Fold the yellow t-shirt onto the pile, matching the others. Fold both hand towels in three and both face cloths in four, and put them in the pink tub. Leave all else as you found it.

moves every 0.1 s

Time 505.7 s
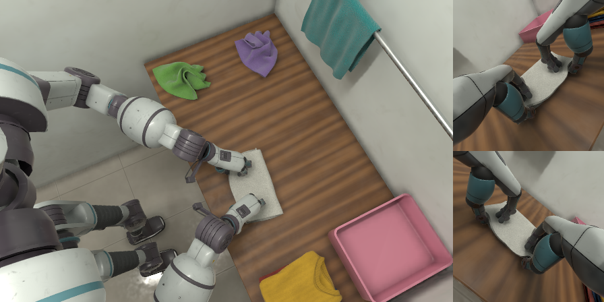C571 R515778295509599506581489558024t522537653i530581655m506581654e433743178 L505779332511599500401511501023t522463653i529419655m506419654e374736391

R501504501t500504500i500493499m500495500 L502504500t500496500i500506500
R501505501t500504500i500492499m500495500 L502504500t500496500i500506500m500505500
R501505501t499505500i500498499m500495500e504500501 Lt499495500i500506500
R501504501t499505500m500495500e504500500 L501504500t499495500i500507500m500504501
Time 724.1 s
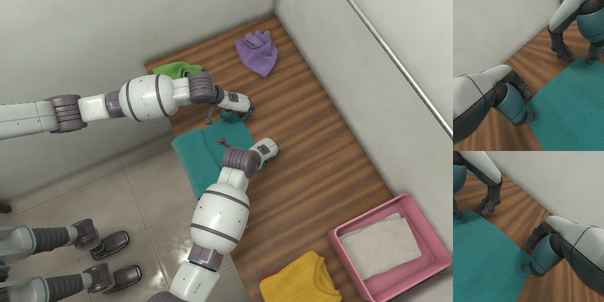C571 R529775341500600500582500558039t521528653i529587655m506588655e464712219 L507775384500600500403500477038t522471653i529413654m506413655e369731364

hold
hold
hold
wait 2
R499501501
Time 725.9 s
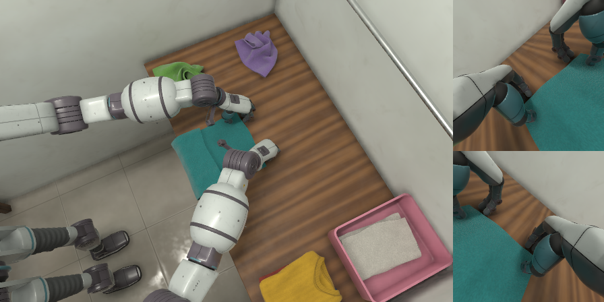C571 R529779342500600500581500558038t521529653i529587655m506588655e463713220 L508779384500600500403500477038t522471653i529413654m506413655e370731363

R500503500
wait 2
R500502499t501502500i500498500m500497500 L499503500t500498500i500501500m500502500
Rt501505500i500494500m500494500 Lt500495500i500505500m500505500
R499502498 L498503500m500505500
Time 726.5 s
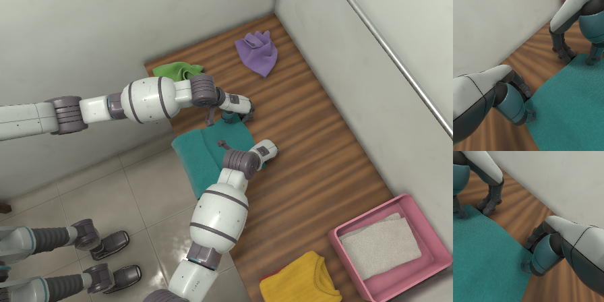C571 R528779341500600500581500558032t521531653i529584655m506584655e463713220 L508779384500600500403500477033t521469653i529415655m506416655e370731363

Rt500504500i500494500m500494500 L498503500i500505500m500505500
R499502499t500504500i500494500m500494500 L498503500t500496500i500505500m500505500
R499502499t500504500i500494500m500494500 L498503500i500505500m500505500
R499502499t500504500i500494500m500494500 L498503500t500497500i500505500m500505500
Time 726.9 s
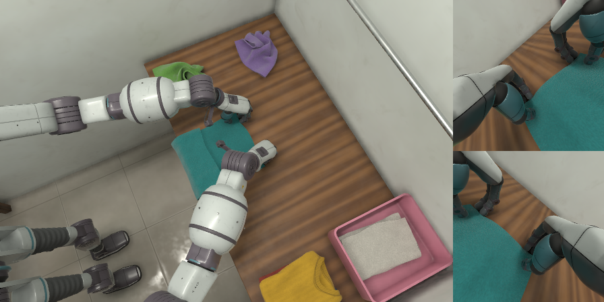C571 R528779341500600500581500558023t521534653i529577655m506578655e462714219 L507779384500600500403500477025t521466653i529420655m506422655e369731363

R499502499t500505500i500494500m500494500 L498503500t500496500i500505500m500505500
R499502499t500505500i500494500m500494500 L498503500i500505500m500505500
R498502499t500505500i500493500m500494500 L498503500t500496500i500505500m500505500
R498503499t500506500i500493500m500494500 L498503500t500496500i500505500m500505500
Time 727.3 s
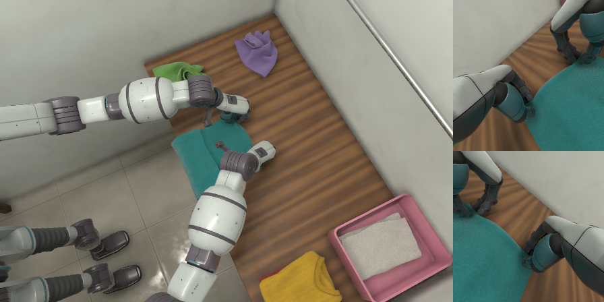C571 R527779340500600500582500558010t521539654i529569655m506569655e462714219 L506779384500600500403500477014t521462653i529427655m506428655e368732364

R499503499t500506499i500493499m500494499 L497503500t500496500i500506500m500506500
R499503498t500506500i500493499m500493499 L497503500t500496500i500506500m500506500
R498503498t500506500i500494499m500494500 L498503500t500496501i500506500m500506500
Rt500506500m500495500 L498503500t500496500i500506499m500506499
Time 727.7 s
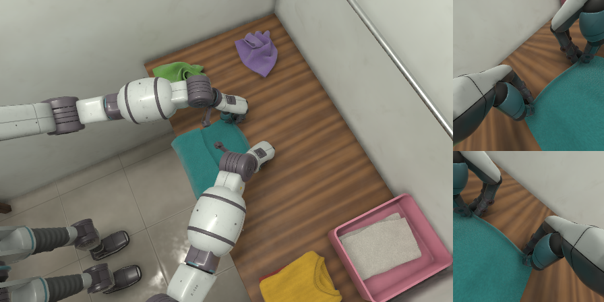C571 R526779340500600500582500558002t521542654i530565656m506564656e462714218 L505779383500600500403500477003t521458654i529433655m506435655e367732364

R498503498t501509497i500492497m500496498 L498503500t500495500i500507499m500505500
Rt502522493i499484494m501492496 L498504500t500493500
R498504498t504533487i499477490m501488493 L497504500i500505499
Rt504536485i498475489m501487493 Lt500491498i500507498m501504498
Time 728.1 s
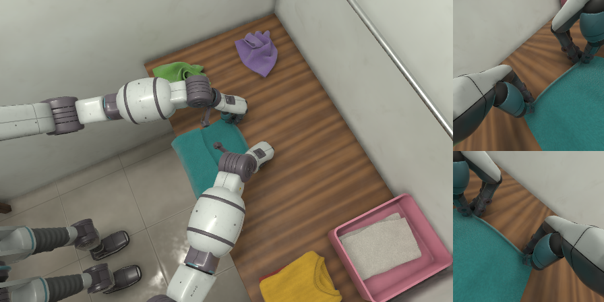C571 R526779339500600500582500558000t521543654i529564655m506562655e462715217 L504779383500600500403500477000t522455655i530434656m505437656e366732364

Ri499475489 Lt502479493i499517494m501508496
Lt503468487i499524490m501512494
R500503499 Lt504465485i498526489m501513493
Lt504465485
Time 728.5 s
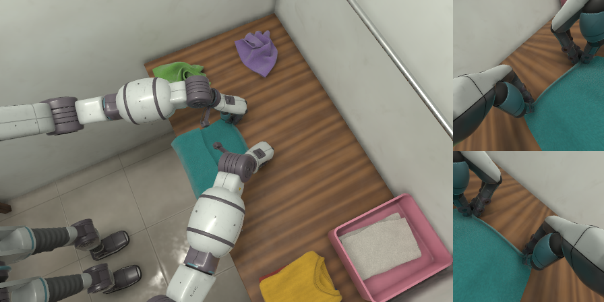C571 R525779339500600500582500558000t522543654i531563655m505561655e462715217 L504779383500600500403500477000t522455654i530437655m506440655e366732364

hold
Lm501510494
hold
R500502499 L499503499
R498496498500500499500 L498496498500499499500
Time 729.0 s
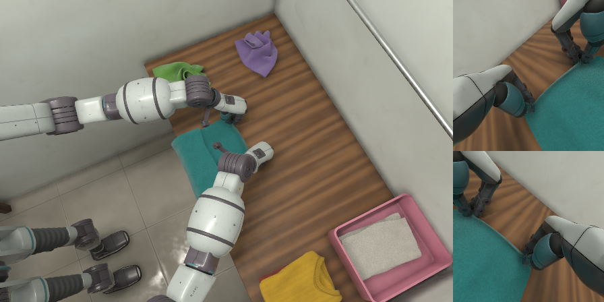C571 R525779339500600500582500558000t522543654i531563655m505561655e462715217 L504779383500600500403500477000t523455654i531437655m505441654e366732364

R495488497501500498500 L496489497501499498500
R493482496502499497500e503497486 L494483497501499497500
R492481497502499497500 L492481496501499497500
R490483496502499498500 L491483496501499497500
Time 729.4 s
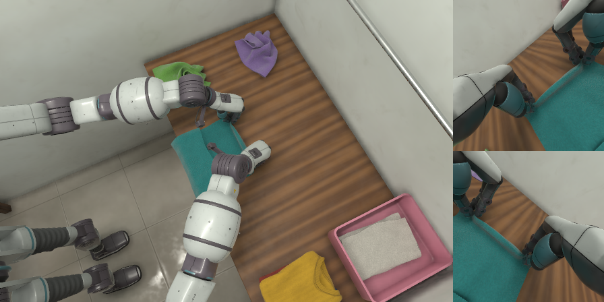C571 R522772338505600503581495558000t522543654i531563655m505561655e463714212 L502771382505600501403505476000t523454654i531437655m505441654e362734364

R490485496502499498500 L491485496501500497500
R489485495502499498500 L490485495500500497500
R487485494502500497500 L488484494500500496500e483503504
R485485492502500497500 L485485493501500496500e480504504
